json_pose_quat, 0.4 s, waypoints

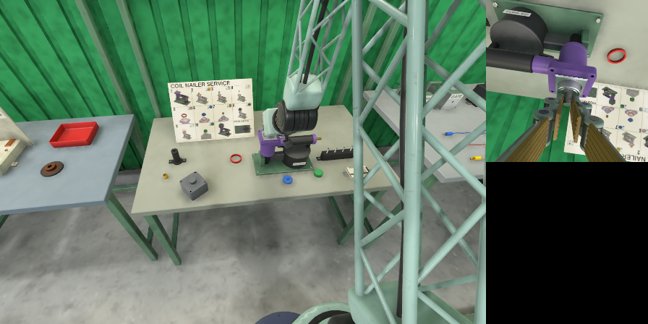R 772 -9 232, 72 -1 -69, 1 100 -1, 15. Camera 59 200 815, 67 -9 -73, -13 -99 0
{"arm": {"position": [0.772, -0.009, 0.232], "rotation": [0.395, 0.002, 0.919, -0.007], "gripper": 0.015}}

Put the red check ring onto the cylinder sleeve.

{"arm": {"gripper": 0.030}}
